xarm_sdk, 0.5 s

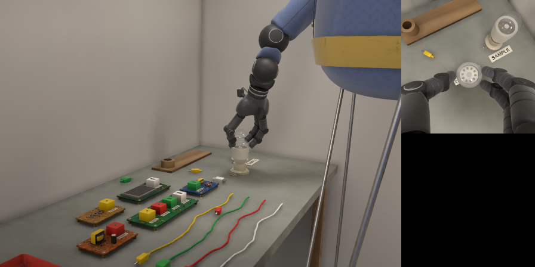R 437 -731 112, 30 -29 -91, -67 -75 2, 48, tips 0 -35 176, 15 36 178, -15 35 178. Base. Camera 137 569 408, 32 -93 -20, -94 -33 2
arm.set_servo_cartesian([437.4, -731.2, 112.2, 179.0, -24.9, -41.3])
arm.set_gripper_position(267)
arm.move_thumb(0.0, -35.1, 176.5)
arm.move_index(15.2, 35.5, 178.2)
arm.move_middle(-15.2, 34.9, 177.9)
base.move(0.0, 0.0, 0.0)

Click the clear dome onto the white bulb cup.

arm.set_servo_cartesian([437.3, -731.0, 121.4, 179.0, -24.9, -41.2])
arm.set_gripper_position(401)
arm.move_thumb(0.0, -49.8, 176.4)
arm.move_index(15.2, 47.9, 178.2)
arm.move_middle(-15.2, 48.2, 177.9)
